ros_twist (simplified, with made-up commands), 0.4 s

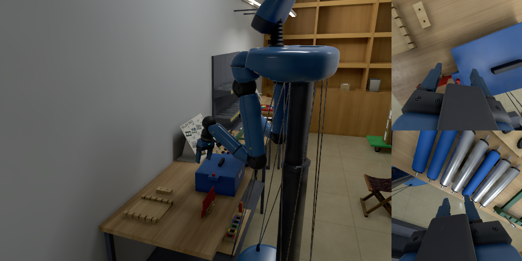R 343 -357 993, 1 -1 -100, 85 -52 1, 36. L 327 225 1059, 19 1 -98, -19 -98 -4, 70. Base. Camera -607 1412 1700, 61 -74 -30, -77 -63 -2

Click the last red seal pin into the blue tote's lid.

finished: true
